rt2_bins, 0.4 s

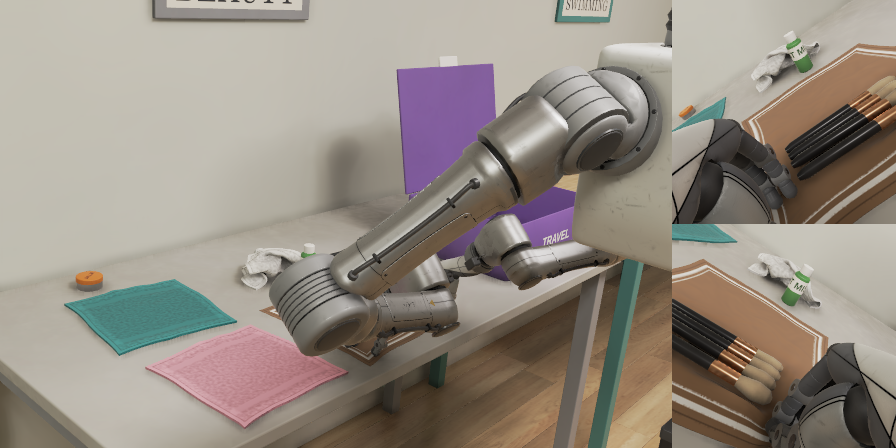R 485 -94 16, 5 8 -100, 100 -1 5, 0, tips 19 54 131, 24 60 137, 6 52 132, -11 52 131. L 480 117 18, 10 -8 -99, -99 1 -11, 29, tips 15 -28 134, 25 -74 135, 6 -73 135, -11 -73 131. Base. Camera -357 1099 667, 66 -69 -31, -71 -71 7

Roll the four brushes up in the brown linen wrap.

0 128 128 128 128 128 128 255 128 128 128 128 127 127 128 128 128 128 128 128 129 128 128 128 128 128 200 128 129 129 128 128 128 128 129 129 128 126 128 128 128 128
